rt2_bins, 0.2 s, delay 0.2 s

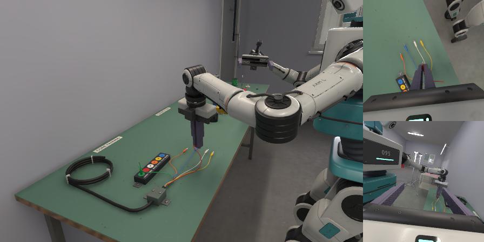R 412 -84 324, -34 94 -7, 94 34 7, 128. L 470 335 93, 6 -19 -98, -99 14 -9, 7. Base. Camera 97 982 467, 53 -77 -36, -83 -56 -2

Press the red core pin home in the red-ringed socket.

0 128 128 128 128 128 128 0 144 148 132 155 123 122 255 128 128 128
